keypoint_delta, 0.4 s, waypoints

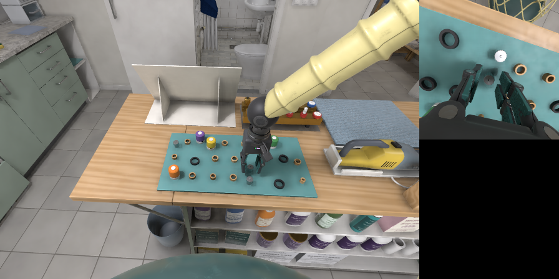R 146 573 435, 0 100 0, -100 0 5, 38. Base. Camera 622, 0 72 70, 100 0 0

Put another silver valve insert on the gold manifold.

R500504500462499502538499498 B500500500
